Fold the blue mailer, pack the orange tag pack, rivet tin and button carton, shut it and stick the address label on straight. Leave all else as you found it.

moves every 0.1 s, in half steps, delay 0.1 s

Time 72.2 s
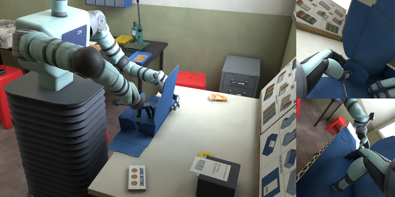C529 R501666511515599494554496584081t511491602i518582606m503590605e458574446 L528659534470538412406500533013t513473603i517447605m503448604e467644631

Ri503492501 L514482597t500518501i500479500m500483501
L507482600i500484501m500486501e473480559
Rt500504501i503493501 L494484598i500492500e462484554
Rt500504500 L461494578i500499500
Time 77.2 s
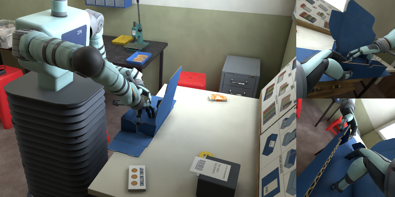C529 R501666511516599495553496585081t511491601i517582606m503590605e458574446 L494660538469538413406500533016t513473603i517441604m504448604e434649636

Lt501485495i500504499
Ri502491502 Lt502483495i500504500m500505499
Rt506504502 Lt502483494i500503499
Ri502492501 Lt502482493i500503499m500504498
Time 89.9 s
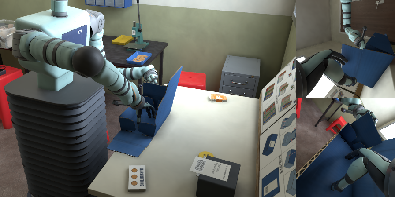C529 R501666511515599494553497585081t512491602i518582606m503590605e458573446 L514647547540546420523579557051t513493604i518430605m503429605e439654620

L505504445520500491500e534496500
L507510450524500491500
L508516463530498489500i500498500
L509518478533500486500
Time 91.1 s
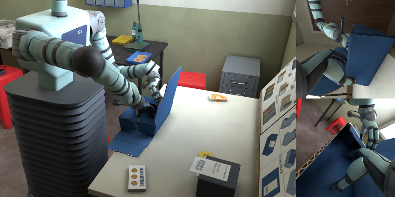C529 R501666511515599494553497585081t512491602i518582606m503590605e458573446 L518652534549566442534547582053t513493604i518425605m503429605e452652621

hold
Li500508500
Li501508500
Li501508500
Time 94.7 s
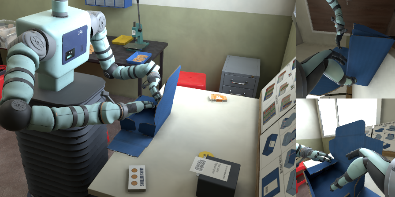C529 R495641496522548585596475489081t513489603i518589604m503590605e406607421 L518653534549566442533547582051t513493604i518429606m503429605e452652621

R495504491530518506500 Li500501499
R495506493530518506500
R495508493530518506500
R494512496531516503500 Li500502500
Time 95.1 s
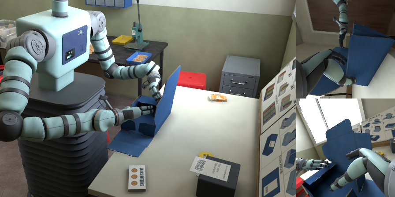C529 R495642495531531590595484473081t513489603i518589604m503590605e397619426 L518653534549566442533547582051t513493604i518429605m503429605e452652621

R497516497532514501500
R497524499529510498500
R499528503523504494500
R500516504513500495500 Li501502500
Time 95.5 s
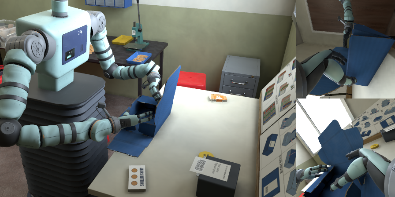C529 R495647494537511592593489464081t513489603i518589604m503590605e394627432 L518653534549566443533547582051t513493604i517429605m503429605e452652621

R499504503506500498500
hold
hold
Li500503500
hold
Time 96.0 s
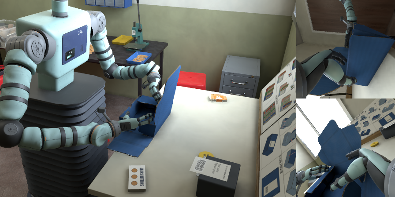C529 R494648494537508592592489464081t513489603i518589604m503590605e394627432 L518653534549566442533547582051t513493604i518429605m503429605e452652621

hold
R498496501 Li501503501
hold
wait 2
R499506503
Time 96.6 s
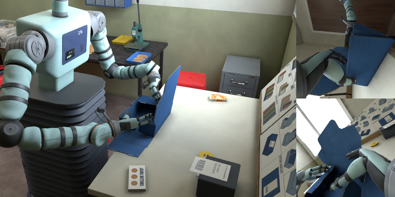C529 R494647494537508592592489464081t513489603i518589604m503590605e394627432 L518653534549566442533547582051t513493604i518430606m503429605e452652621

R499514503
R499516503 Li500502499
R499516503
hold
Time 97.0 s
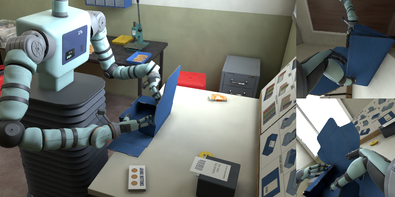C529 R494651494537508592592489464081t514489603i518589604m503590605e395628433 L518653534549566442533547582051t513493604i518430605m503429605e452652621

R498502501t498500500
Rt496499500
hold
Rt495499499
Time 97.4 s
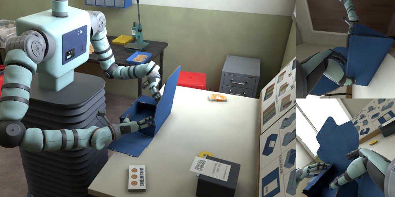C529 R495651494537508592592489464081t515491604i518589604m504590605e395628433 L518653534549566443533547582051t513493604i518430605m503429605e452652621

Rt496505501i500497501m499497500 Li500501500
Rt497508501i500495501m499495500
R498502501
R498504501t498503500i500494500m499495500
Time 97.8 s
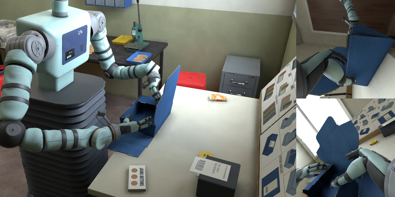C529 R494652494537508592592489464074t515498605i518584605m504586605e395628433 L518653534549566442533547582051t513493604i517430605m503429605e452652621

Rm499495500
R498504501500502500500m499495500 Li501501501
Rt498502500i500498500m499499500
R498504501t497503500i500498501m498500500
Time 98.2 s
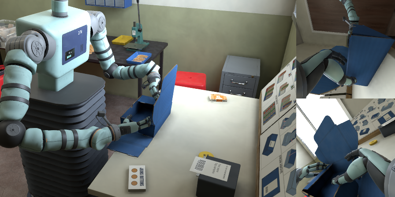C529 R494652494538508592592489463068t516500605i518580605m505581605e395629433 L518653534549566442533547582051t513493604i518429606m503429605e452652621

R498504501t497503500i500498501m498500500
R498506501i500498500
hold
hold
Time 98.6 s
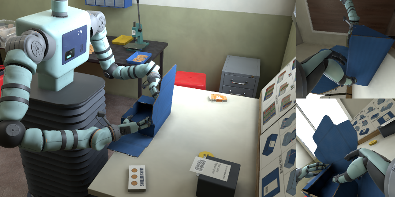C529 R494652494538508592592488463062t516505605i517577606m506581605e395629433 L518653534549566442533547582051t513493604i518429606m503429605e452652621

R498504501t497498499m498499500 Li500502499
Rt496497499i500501500
Rt496496499
Ri500501500m497499500
Rt496496500i500501500 L500500500502500499500t500496500i500504500m500503500
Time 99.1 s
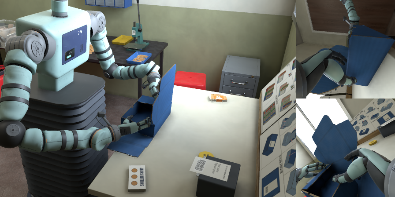C529 R494652494538508592592488463062t516505605i518578606m506580605e395629433 L518653534549566442533547582051t513493604i518429605m503429605e452652621

Rt496496500 L501502497513500495500t500494500i500506500m500505500
L502506495526500488500m500505500
Rt496496499 L502510495531502486500t500495500i500500501m500505500e523496492
L501510497533500486500i500499500m500505500
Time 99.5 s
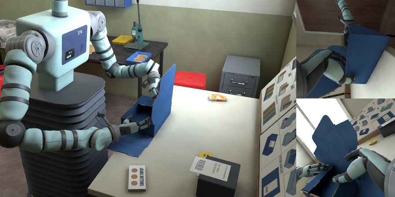C529 R494652494538508592592488463063t516503605i518578606m506580605e395629433 L519655533554571455537528589040t513486604i517431606m503436605e455652620

L499510498534500488500t500496500
L500508500534500488500t500495500i500505500
Ri500501500 L499510503534500488500t500495500
L498510501535500485500t500495500i501506500m500502500
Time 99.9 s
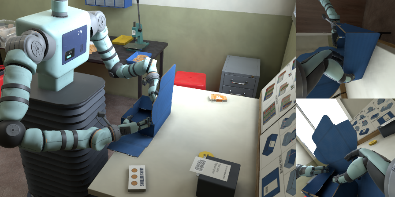C529 R494652494538508592592488463063t516503605i518579606m506579605e395629433 L519658534562574475538500592033t513481604i517434605m503438605e460650618

L499508498535500485500t500495499i501506499m500503499e519496476
L499506498534500488500t500495499
L497506499532500488500t501495499i500504500m500503500
L497506499530500489500t501494499
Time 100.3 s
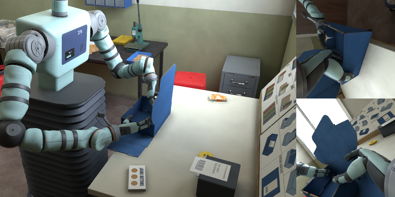C529 R494652494538508592592488463064t516503605i518579606m506579605e395629433 L519659534569572491537476590027t512479604i517438605m503441604e465649614

L499502498519500493500t501492499i500504500m500503500
Lt501491498i500505499m500503499
Lt501492499
Lt501495499i501502500m500501500
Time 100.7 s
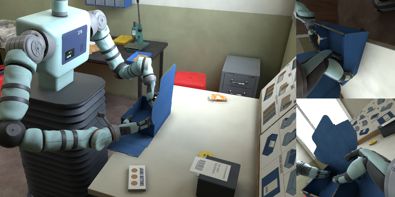C529 R494652494538508592592488463064t516503605i518579606m506579605e395629433 L519659534571570497536467587023t513478604i517440605m503445604e466649612

Lt501497500i501500501m500500501
Lt501494499i500502500
L498500501t502485496i500508498m500503499
L501498504t502483495i500509498
L501496504t502482494i500510498m500505498
L500496504t502482495i500511498
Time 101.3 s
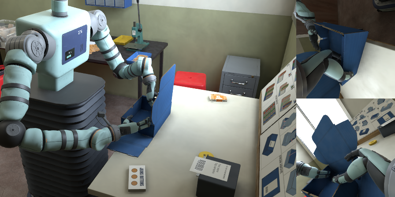C529 R495652494538508592592488463064t516503605i518579606m506579605e395629433 L519659535571570497536467587020t513476604i517440605m503446604e466649612

L500498506t502482494i500513497m501505498
L502496506t502481493i500514496m501506498
L502496506t502481493i499515496m501507498
Lt501480493i499516496m500508498
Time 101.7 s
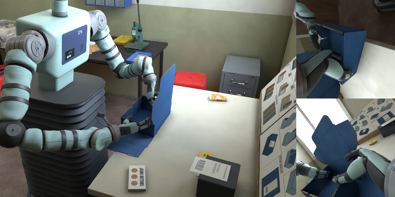C529 R494652494538508592592488463064t516503605i518579606m506579605e395629433 L519659535571571497536468587018t514474604i518441605m504446604e466649613

L502498506
Lt501479492i500517495m500509497
Lt501478491m501510496
Lt501478490i500518494
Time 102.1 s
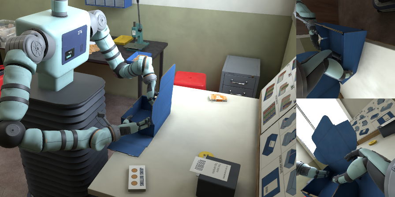C529 R494652494538508592592488463064t516503605i518579606m506579605e395629433 L519659536571571496537468587017t514473604i517441605m503446605e466649613

Lt501477490i500519494
Lt501476490m500510496
Lt502475489i499518494m500511496
Lt502475488i499517494m500510496
